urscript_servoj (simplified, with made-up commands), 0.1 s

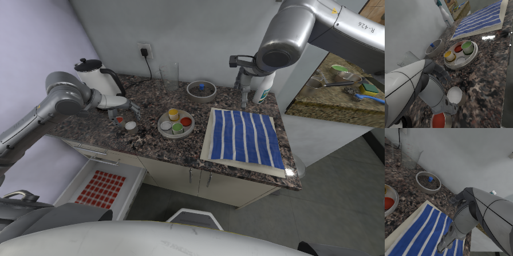R joints 82 56 -51 117 -113 97 -107, 551 -111 1087, 0 0 -100, 100 0 0, 104, tips 9 -10 133, 25 112 135, 7 113 135, -11 113 131. L joints 7 68 3 137 79 -76 3, 478 345 954, 0 0 -100, -71 70 0, 64, tips 12 -10 134, 25 -91 135, 6 -91 136, -12 -92 132. Torso joints 686. Base. Camera 131 11 1379, 63 8 -77, 13 -99 0
right: servoj([1.4242, 0.9803, -0.8913, 2.0414, -1.9752, 1.6912, -1.8749])
right: rq_move(0)
right: set_thumb([0.009, -0.010, 0.133])
right: set_index([0.025, 0.112, 0.135])
right: set_middle([0.007, 0.113, 0.135])
right: set_ring([-0.011, 0.113, 0.131])
left: servoj([0.1173, 1.1828, 0.0543, 2.3912, 1.3810, -1.3223, 0.0534])
left: rq_move(97)
left: set_thumb([0.012, -0.010, 0.134])
left: set_index([0.025, -0.091, 0.135])
left: set_middle([0.006, -0.091, 0.136])
left: set_ring([-0.012, -0.092, 0.132])
set_torso([0.686])
set_base([0.000, 0.000, 0.0000])

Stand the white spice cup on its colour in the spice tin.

left: servoj([0.0849, 1.1533, 0.0174, 2.3832, 1.3228, -1.2958, 0.0281])
left: rq_move(116)
left: set_thumb([0.013, -0.014, 0.134])
left: set_index([0.025, -0.087, 0.135])
left: set_middle([0.006, -0.086, 0.136])
left: set_ring([-0.012, -0.087, 0.132])
